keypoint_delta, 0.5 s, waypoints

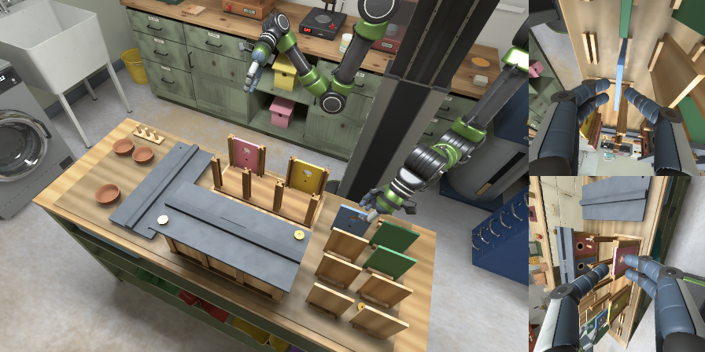R -32 608 873, -37 78 -50, 14 58 80, 21, tips 0 -20 145, 12 19 147, -12 19 147. L 336 755 473, -26 94 23, -44 10 -89, 20, tips 0 19 145, 12 -18 146, -12 -18 146. Base. Camera 936, 3 78 62, 100 -4 0

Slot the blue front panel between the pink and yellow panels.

R500500500501503504499497496t500500500i500500500m500500500 L500526500505499509496501492t500497499i500503499m500504499 B500500500
